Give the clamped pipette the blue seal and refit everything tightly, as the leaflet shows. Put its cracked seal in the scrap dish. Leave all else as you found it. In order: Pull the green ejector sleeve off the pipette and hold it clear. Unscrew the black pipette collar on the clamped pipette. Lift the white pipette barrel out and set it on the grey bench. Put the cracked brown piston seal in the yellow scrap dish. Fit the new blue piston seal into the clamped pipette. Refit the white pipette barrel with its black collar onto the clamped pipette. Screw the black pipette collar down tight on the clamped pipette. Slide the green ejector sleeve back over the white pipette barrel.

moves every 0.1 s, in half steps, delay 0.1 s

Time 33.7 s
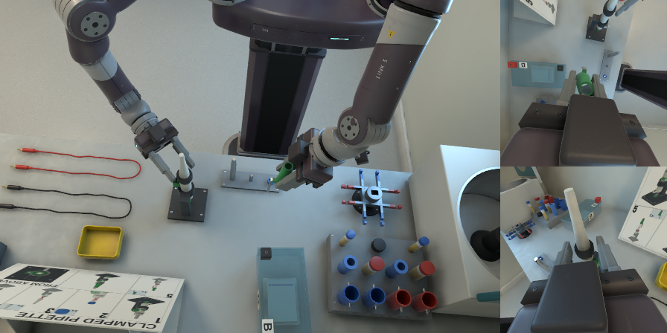C561 R476712359563531429425499434048e435628399 L531679341457590504508500600029e571571377

R504478500530506525500
R502480502530508525500
R502482502528508523500
R502482502528506523500
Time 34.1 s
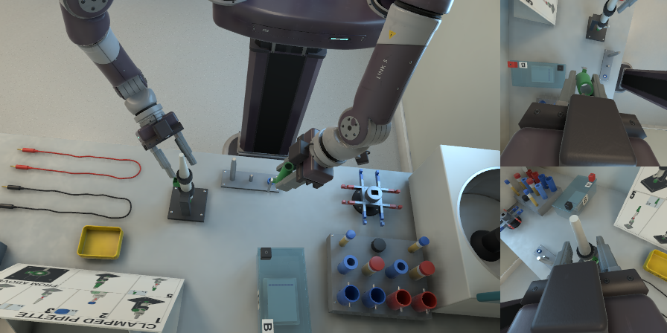C561 R477708359551556435422499438048e440610393 L531679341457590504508500600029e571571377

R502484502530506523486
R502486502530506521500e547434466 Le500502500
R502486502526506518500
R502488502524506518500
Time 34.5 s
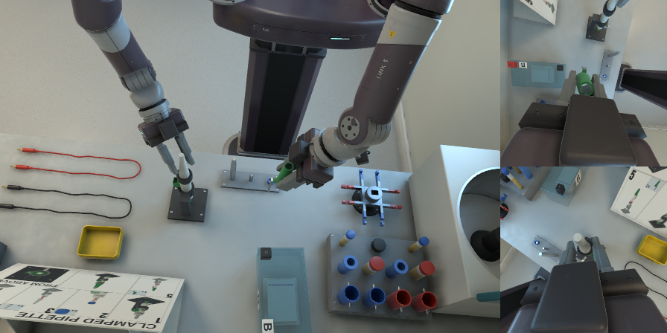C561 R476705359538575446419499442034e449594387 L531679341457590504508500600029e571571378

R502490502525506516500
R504490500525506516500
R504492500523506516500
R502494502521504514500
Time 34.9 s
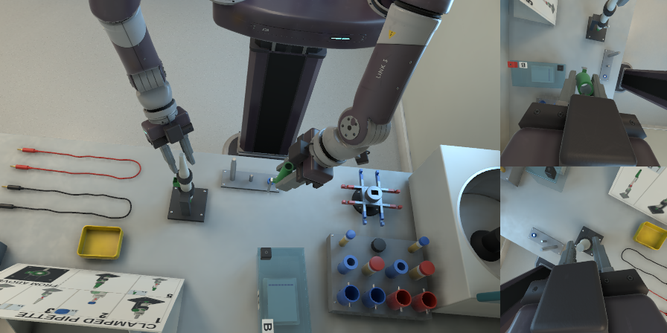C561 R477703359526588459416499445034e460584383 L531679341457590504508500600029e571571378

R500496502517504510500
R502498502509502507500
hold
R502496502500500500500
